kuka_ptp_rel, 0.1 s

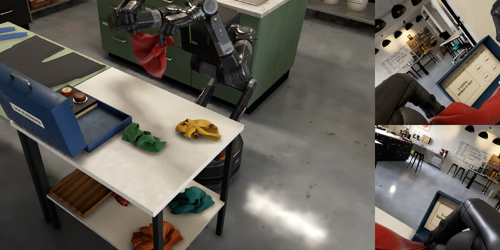R joints 101 24 -41 104 52 -95 55, 555 -56 373, 36 32 -88, 91 11 41, 0, tips 17 43 124, 25 48 125, 6 44 124, -10 43 56, -22 42 51. L joints 94 25 -28 104 51 -95 26, 562 115 389, 46 -22 -86, -78 36 -51, 0, tips 14 -35 125, 24 -49 125, 7 -51 126, -10 -43 56, -22 -42 51. Torso joints 182. Base. Camera 1643 998 1044, -65 -45 -61, -59 81 3

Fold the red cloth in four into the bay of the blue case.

R: PTP_REL {A1 0.80, A2 -0.15, A3 -0.43, A4 -0.63, A5 0.04, A6 -0.18, A7 -1.43}
L: PTP_REL {A1 0.05, A2 -0.04, A3 0.06, A4 -0.06, A5 0.21, A6 -0.28, A7 0.17}
